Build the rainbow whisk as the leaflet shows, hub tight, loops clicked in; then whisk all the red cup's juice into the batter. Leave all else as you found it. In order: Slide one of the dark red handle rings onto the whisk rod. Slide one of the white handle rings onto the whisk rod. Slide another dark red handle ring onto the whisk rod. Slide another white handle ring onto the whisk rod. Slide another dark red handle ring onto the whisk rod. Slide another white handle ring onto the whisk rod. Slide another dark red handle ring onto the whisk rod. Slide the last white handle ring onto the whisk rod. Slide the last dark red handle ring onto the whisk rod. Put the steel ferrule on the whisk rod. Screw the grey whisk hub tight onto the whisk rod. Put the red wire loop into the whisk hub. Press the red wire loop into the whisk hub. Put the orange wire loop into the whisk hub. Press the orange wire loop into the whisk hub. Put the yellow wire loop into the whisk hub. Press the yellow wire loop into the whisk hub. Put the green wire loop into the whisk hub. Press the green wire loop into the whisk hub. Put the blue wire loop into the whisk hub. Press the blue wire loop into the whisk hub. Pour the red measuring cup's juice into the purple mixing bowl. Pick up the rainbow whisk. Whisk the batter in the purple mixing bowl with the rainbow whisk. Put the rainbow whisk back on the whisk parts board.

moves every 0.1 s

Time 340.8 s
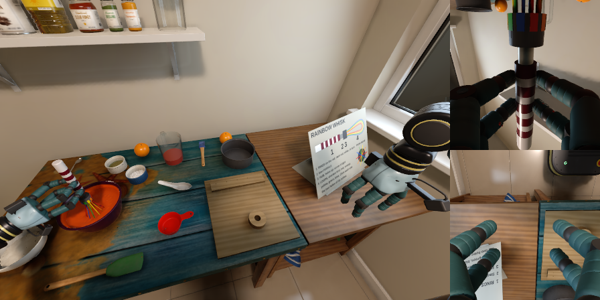C540 R587592310500600500403500478059t519462631i519538631m481537631r481462631e625553246 L386603334552500585415500552015t518516631i519485630m481485631r481514630e410615232

L489499544
L464499530
L453499501
L457498473
L482498455
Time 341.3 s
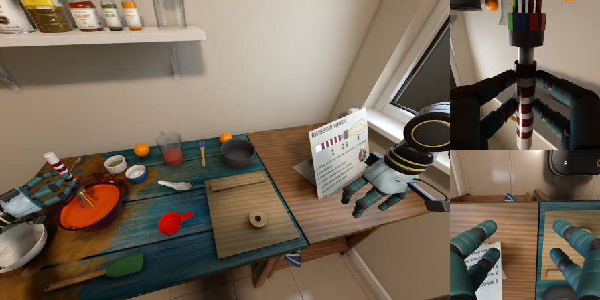C540 R587591309500600500403500478059t519462631i519538631m481537631r481462631e626553245 L372603337553500585415500553015t518516631i519485630m481485630r481514630e402607242

L510498452
L536499470
L549499494
L540499524i500529484m500530483
L520499543
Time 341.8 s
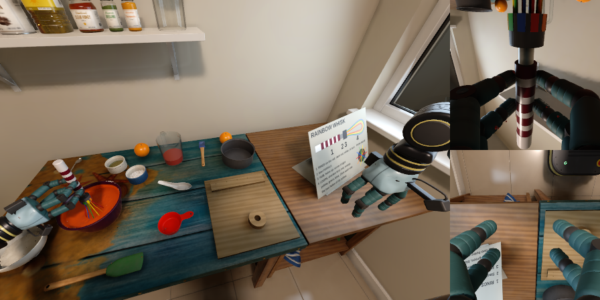C540 R587592310500600500403500478059t519462631i519538631m481537631r481462631e625553246 L386603334552500585415500552015t518516631i519485630m481484631r481515630e410615233

L489499544
L465500531
L453499501
L457498473i500528485r500470483
L482498454
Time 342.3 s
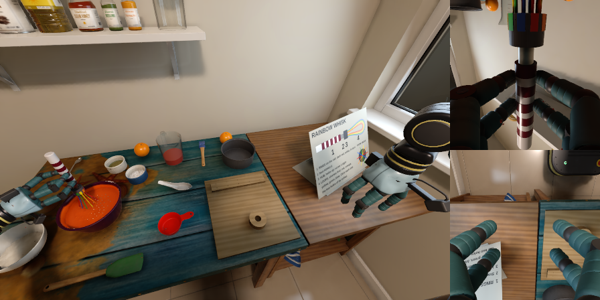C540 R587591309500600500403500478059t519462631i519538631m481537631r481462631e626553245 L372603338553500585415500553015t518516631i519485630m481484631r481515630e402607243

L510499452
L537499470
L549499494
L540499524
L521499540
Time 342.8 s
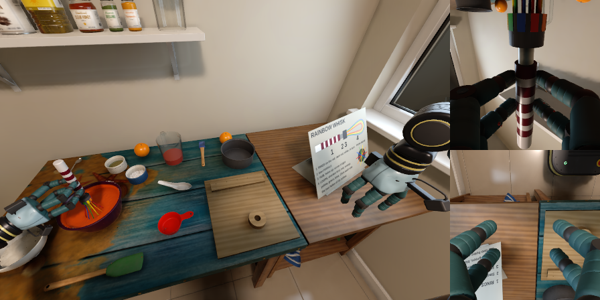C540 R587592310500600500403500478059t519462631i519538631m481537631r481462631e625553246 L386603334552500585415500552015t518516631i519485630m481484631r481515630e411615233

L493499526
L474499501
L474498488
hold
L496499496
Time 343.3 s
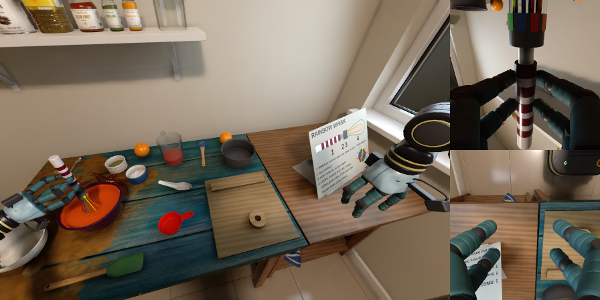C540 R587591309500600500403500478059t519462631i519538631m481537631r481462631e626553245 L379603336553500585415500553015t518516631i519485630m481484631r481515630e407612238

hold
hold
hold
Li499527486m500531482
hold
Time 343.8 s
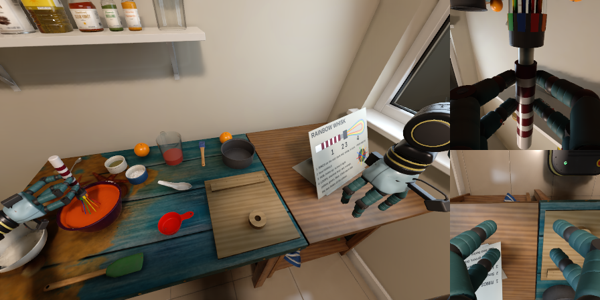C540 R587591309500600500403500478059t519462631i519538631m481537631r481462631e625553245 L379603336553500585415500553015t518516631i519485630m481484631r481515630e407612238

hold
hold
L509499501
L517499500500500499500
L517499485
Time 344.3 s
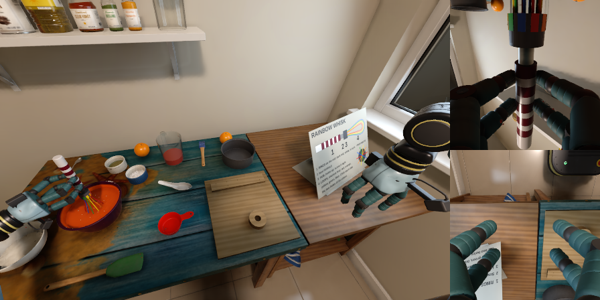C540 R587591309500600500403500478059t519462631i519538631m481537631r481462631e625553245 L382603336552500585415500552015t518516631i519485630m481484631r481515630e408613237

L507499470e506509474
L482499472
L461499489500501500500
L459499517
L472500538500500501500t501481492r500469482e486474552
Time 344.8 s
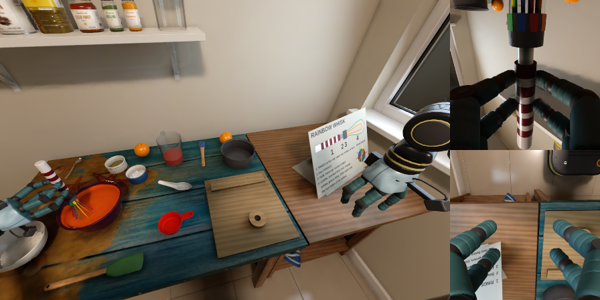C540 R587591310500600500403500478059t519462631i519538631m481537631r481462631e626553246 L373603333553500585415501553015t518516631i519485630m481488629r481512629e404610236

L503499545e509487551
L531498538500500500500i499528486m500527485r500474485e526503534
L547498512
L547498483
L526498460
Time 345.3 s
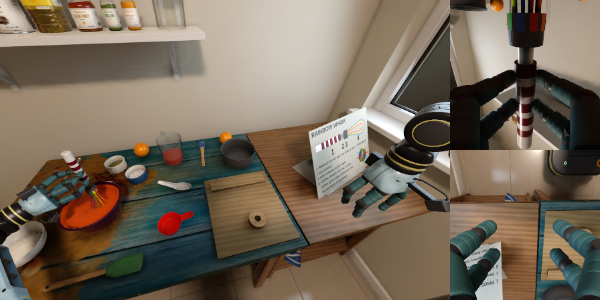C540 R587591309500600500403500478059t519462631i519538631m481537631r481462631e625553245 L385603339553500585415500553015t519516631i519485630m481486630r481513630e413612245

L500499450m500529483
L472499463
L454500484
L456500515
L471499538500500500500
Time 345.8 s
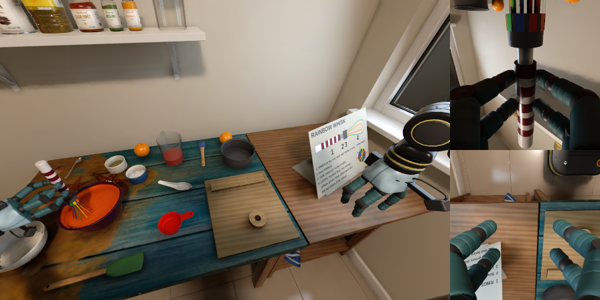C540 R587591309500600500403500478059t519462631i519538631m481537631r481462631e626553246 L373603332553499585415501553015t519516631i519485630m481485630r481515630e408611241

L501499545t499481492i500527486r500470483
L527498537
L529498508
L517498478
L504499471
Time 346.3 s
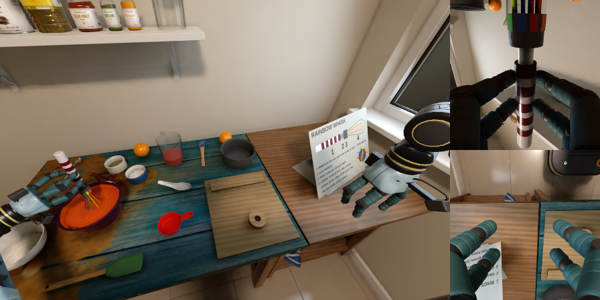C540 R587591309500600500403500478059t519462631i519538631m481537631r481462631e625553245 L379603338553500585415500553015t518516631i519485630m481484631r481515630e409610245

L499499481
hold
hold
hold
Li500527487m500532481
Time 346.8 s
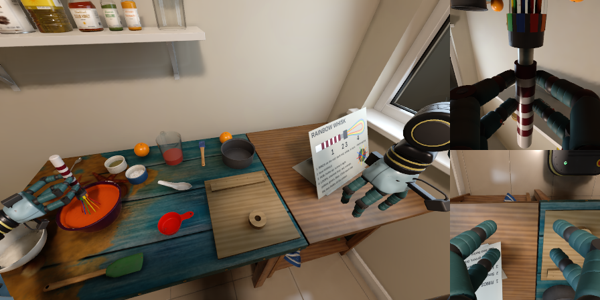C540 R587591309500600500403500478059t519462631i519538631m481537631r481462631e625553245 L379603336553500585415501553015t518516631i519485630m481484631r481515630e410612243

hold
hold
hold
hold
L500499508
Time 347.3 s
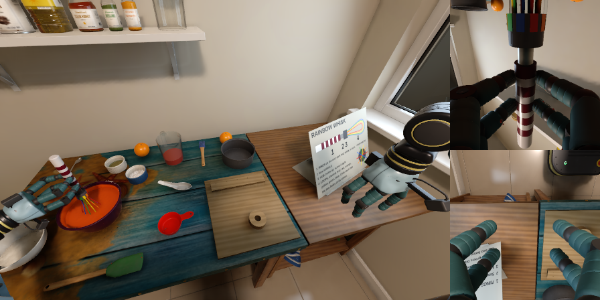C540 R587591309500600500403500478059t519462631i519538631m481537631r481462631e625553245 L379603336553500585415501553015t518516631i519485630m481484631r481515630e410612243

L497499515
L485499516
L476499507
L479499489
L492498472500499501500
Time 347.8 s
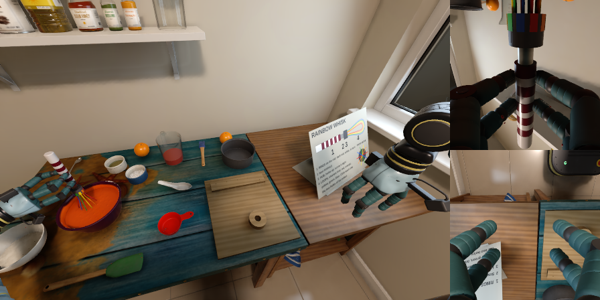C540 R587591309500600500403500478059t519462631i519538631m481537631r481462631e625553245 L372603338553500585415501553015t518516631i519485630m481484631r481515630e405607247

L511499465
L526499469
L537499483
L541499499
L537499517t500482493i500526488m500532480r500469482
